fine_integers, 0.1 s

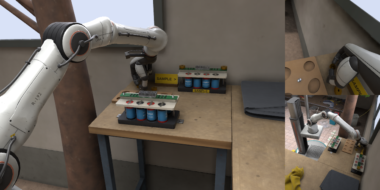R 762 -269 0, 3 3 -100, 88 47 4, 10, tips 24 42 154, 25 86 156, 9 62 103, -14 57 92, -30 56 83. Base. Camera -345 -410 438, 91 11 -39, 9 -99 -7
76222,-26949,-49,16136,26852,615,1034,2444,4238,15422,2505,8646,15633,923,6157,10256,-1384,5735,9157,-2995,5621,8251,0,0,0

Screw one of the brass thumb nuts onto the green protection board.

76248,-26890,427,16134,26848,623,0,2544,4938,15222,2605,8046,15433,923,6157,9756,-1384,5735,8757,-2895,5721,7851,-2,1,0
